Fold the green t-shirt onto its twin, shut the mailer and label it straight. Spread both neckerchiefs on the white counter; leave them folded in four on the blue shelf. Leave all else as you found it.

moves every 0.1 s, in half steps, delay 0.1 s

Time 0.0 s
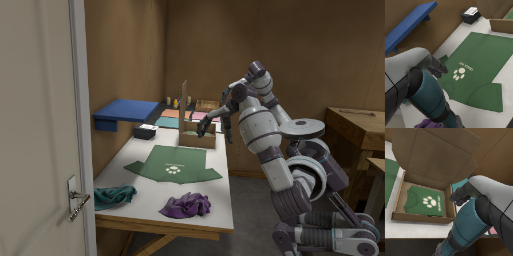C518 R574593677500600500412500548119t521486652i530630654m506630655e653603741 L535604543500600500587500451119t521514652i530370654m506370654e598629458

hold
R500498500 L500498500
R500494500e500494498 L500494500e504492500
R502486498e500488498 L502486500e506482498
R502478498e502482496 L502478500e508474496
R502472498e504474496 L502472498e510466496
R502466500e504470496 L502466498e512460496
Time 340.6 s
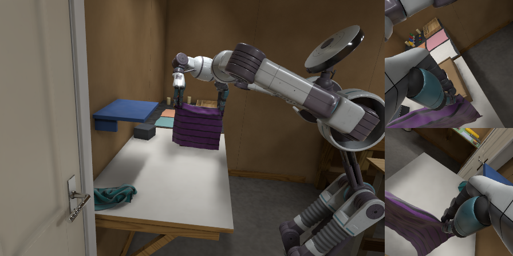C518 R487589635500600500492500400000t521546655i531563655m505558653e589558689 L549590630501600501493501400000t521453654i530436655m506441654e548516493

hold
hold
hold
hold
hold
R500504498 L500502500
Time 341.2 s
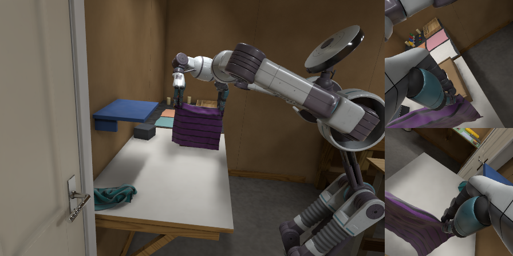C518 R487589635500600500492500400000t521546655i531563655m505558653e589558689 L549590630501600501493501400000t521453654i530436655m506441654e548516493

R500508498 L500504500
R500510498500498500500 L502506498
R498510498 L502508498498500500500
R500510496 L502510496
R500512496 L500510496
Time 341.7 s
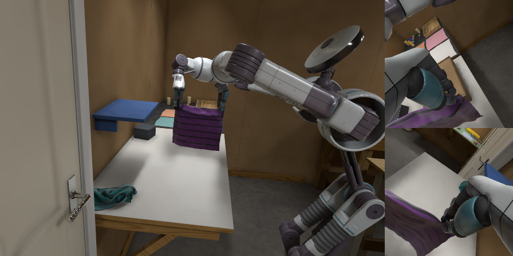C518 R487591634500600500493500400000t521546655i531563655m505558653e589558689 L550592630500600500493500400000t521453654i530436655m506441654e548517493

R500516496 L500512494e500500496
R500518494 L502514494e502496494
R499518492 L501516492
R499518490 L499516492
R499520488 L499516490
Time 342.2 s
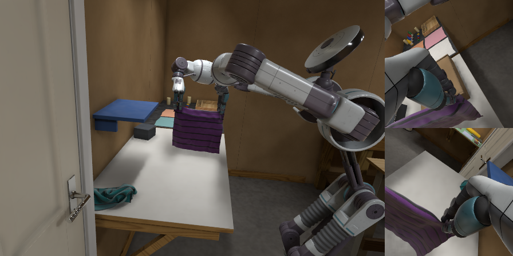C518 R487596633500600500493500400000t521546655i531563655m505558653e589560689 L550595628500600500493500400000t521453654i530436655m506441654e548517492

R499524488498500502500e502504502 L499520488498500502500
R499526486 L499524486496502502500
R501524484496500500500 L499524484496502500500
R500532478496500500500 L498530478496500498500
R496532474494500500500 L496528474496498500500
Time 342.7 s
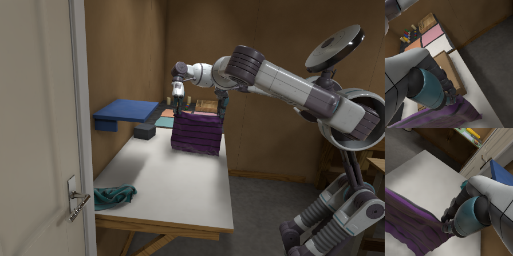C518 R487602629500600498493498400000t521546655i531563655m505558653e589562689 L550601624500600497492497400000t521453654i530436655m506441654e547519491

R498532470 L498530470496500500500
R498532468496500500500 L498532468494500500500e501500482
R498532466494500500500e496514494 L497534464494500500500e503500484
R497536464494500500500 L497532464494500500500e501500484
R497532464494500502500 L497534462
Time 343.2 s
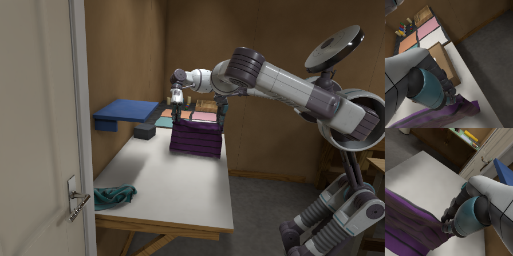C518 R486611620500600494493494400000t521546655i531563655m505558653e588567688 L549609616500600493493493400000t521453654i530436655m506441654e547520487

R499536462 L497536462496500500500
R497534462496500500500 L495534460494500500500
R497534460494500500500 L497534460494500500500
R497532462494500500500 L497534462494500500500e501502482
R497532464494500500500 L497532462e501504484
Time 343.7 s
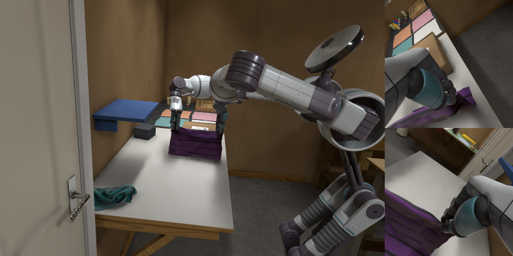C518 R486620610499599490493490401000t521546655i531563655m505558653e586572686 L548619605499599489493489401000t521453654i530436655m506441654e546522481

R497530464494500500500 L497530464496500500500e500506478
R497532464494500500500 L497532462494500500500e501504484
R497532464494500500500 L497532464494500500500
R498528466494500502500 L498528466494500500500
R499532464494500500500e491516489 L497532464492500501500
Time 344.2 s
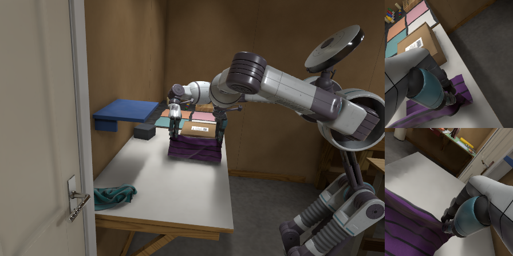C518 R485628600499599485494485401000t521546655i531563655m505558653e583578683 L547627596499599485493485401000t521453654i530436655m506441654e547523476

R498530466494500500500 L498528466494500500500
R498518478 L498518478496500500500
hold
hold
hold
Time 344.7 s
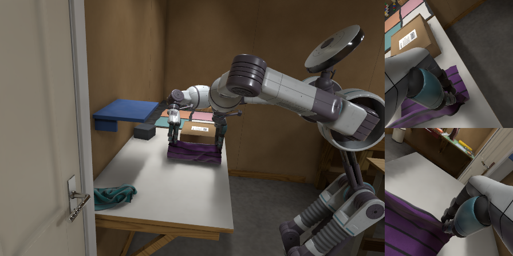C518 R485633594499598482494482402000t521546655i531563655m505558653e582581680 L547632590499598481493481402000t521453654i530436655m506441654e547525473

hold
hold
R497514484498500500500 L499512484498500500500
R498526468494500500500 L498526470496500500500e501502488
R497534460494500500500 L497532462494500500500e501504486
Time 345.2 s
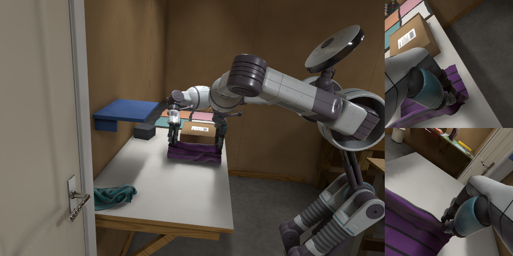C518 R485634593499598481494481402000t521546655i531563655m505558653e582582680 L547633588498598480493480402000t521453654i530436655m506441654e547525473

R495528462494500500500 L495530462494500500500e501504488
R497530464494500500500 L497530462494500500500e501506486
R498528466494500500500 L495528464494500500500e501504488
R498526466492500501500 L497526464492500501500
R497524464492500503500 L498522466492500501500
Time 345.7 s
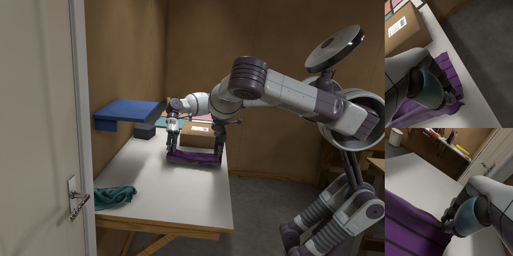C518 R484642583499597476494476403000t521546655i531563655m505558653e579588676 L546641578498597475493475403000t521453654i530436655m506441654e547526469

R500526468494500500500 L498522468494500500500
R500520470494500500500 L498520470494500500500
R498518470494500500500 L498518472494500500500
R498514472494500500500 L498516472494500500500
R498512474e493508490 L498512472494500500500e503494492
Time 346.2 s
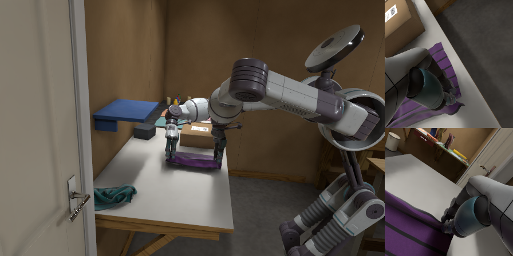C518 R483648574498595470494470405000t521546655i531563655m505558653e578594672 L545646569498595470493470405000t521453654i530436655m506441654e547528466

R498510474496502502500e493506490 L498510472e507492491
R498508474496500502500e495508490 L498506476496500500500e503496490
R498508478496500500500 L498506478e503498490
R501512486 L499510484e501502492
R499510492502500500500 L497510492e499508490
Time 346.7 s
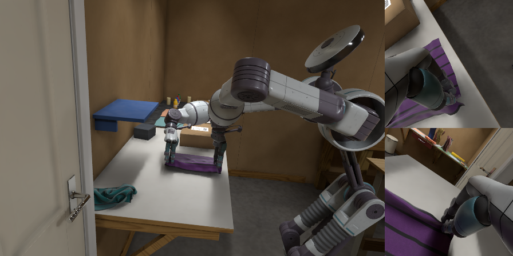C518 R483650568498594467494467406000t521546655i531563655m505558653e576596669 L545649563498594467493466406000t521453654i530436655m506441654e548527463

R500510496506500500500 L500510498506500500500e501512482
R498510498512500499500 L500510498512500499500
R500512500514500499500 L502512498514500499500
R498504500512500501500 L500510500512500499500
R502510502512500499500 L500512504512500499500
